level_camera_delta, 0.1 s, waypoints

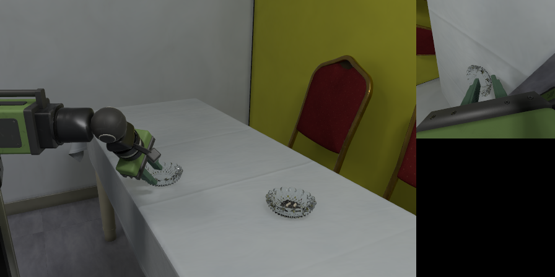R -142 434 887, 24 74 62, -27 67 -69, 31. Camera 1246, 0 35 94, 100 0 0

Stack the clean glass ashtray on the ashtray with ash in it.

R491506509500500500500
